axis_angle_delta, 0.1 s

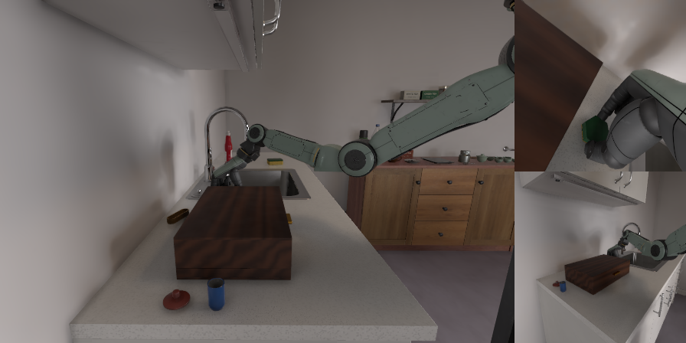R 768 -330 31, 0 1 -100, 100 0 0, 22, tips 19 28 148, 20 84 150, 8 54 76, -14 52 68. Base. Camera 628 582 354, 3 -97 -23, -100 -3 0

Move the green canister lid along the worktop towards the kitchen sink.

position: 0.0 -0.1 -0.5; gripper: 0.7; thumb: 0.1 1.8 -0.4; index: 0.2 -1.9 -0.4; middle: 0.0 0.0 0.0; ring: 0.0 -0.1 0.0
